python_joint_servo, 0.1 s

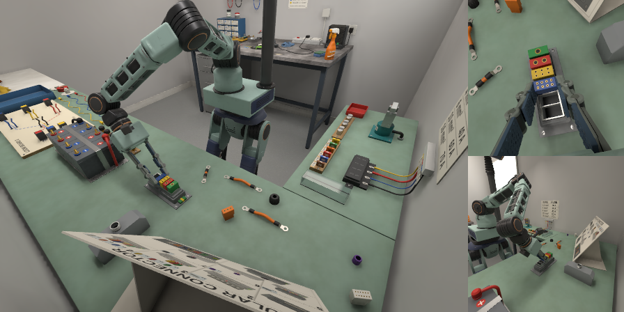R joints -27 63 -54 98 84 88 29, 535 87 919, -1 63 -78, 100 1 -1, 34. Torso joints 407. Base. Camera 779 624 1406, -60 -50 -62, -61 79 -4
arm.servo_j([-0.479, 1.102, -0.949, 1.709, 1.473, 1.533, 0.515])
arm.gripper.move(0.034)
torso.move(0.407)
base.move(0.000, 0.000, 0.000)

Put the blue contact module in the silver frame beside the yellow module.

arm.servo_j([-0.480, 1.101, -0.949, 1.710, 1.475, 1.532, 0.513])
arm.gripper.move(0.046)
